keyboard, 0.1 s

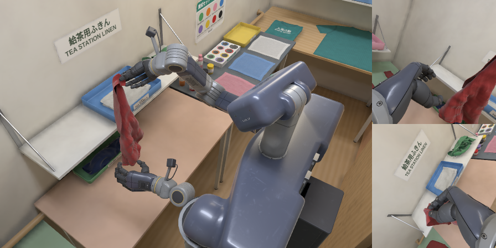R -214 603 807, -90 41 -17, 4 46 89, 0, tips 14 38 125, 22 51 126, 4 52 126, -13 47 122, -28 49 109. L -200 850 616, -43 33 84, 90 23 37, 55, tips 15 -13 124, 21 -82 125, 4 -83 125, -12 -83 122, -28 -84 109. Base. Camera 1279, 0 72 69, 100 0 0

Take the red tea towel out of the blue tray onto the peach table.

L> a4 r3 w9 i1 q1 l1
